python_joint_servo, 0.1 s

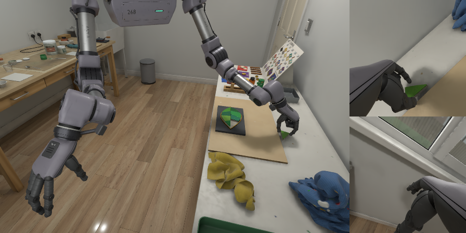R joints 18 10 83 -21 -70 55, 575 -423 173, 14 -2 -99, 61 -79 10, 96, tips 15 -12 123, 26 105 124, 5 106 125, -16 106 122, -40 102 103. L joints 17 19 55 -9 -42 46, 535 516 29, 2 2 -100, -75 -66 -3, 21, tips 15 -21 125, 23 -72 126, 5 -44 74, -11 -40 66, -27 -38 59. Torso joints 649. Base. Camera 988 -334 620, -74 39 -55, 46 89 2
right.servo_j([0.306, 0.172, 1.446, -0.363, -1.218, 0.963])
right.gripper.move(0.096)
right.move_thumb(0.015, -0.012, 0.123)
right.move_index(0.026, 0.105, 0.124)
right.move_middle(0.005, 0.106, 0.125)
right.move_ring(-0.016, 0.106, 0.122)
right.move_little(-0.040, 0.102, 0.103)
left.servo_j([0.297, 0.328, 0.955, -0.152, -0.739, 0.795])
left.gripper.move(0.021)
left.move_thumb(0.015, -0.021, 0.125)
left.move_index(0.023, -0.072, 0.126)
left.move_middle(0.005, -0.044, 0.074)
left.move_ring(-0.011, -0.040, 0.066)
left.move_little(-0.027, -0.038, 0.059)
torso.move(0.649)
base.move(0.000, 0.000, 0.000)

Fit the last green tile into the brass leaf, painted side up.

left.servo_j([0.317, 0.324, 0.908, -0.161, -0.711, 0.797])
left.gripper.move(0.022)
left.move_middle(0.005, -0.044, 0.073)
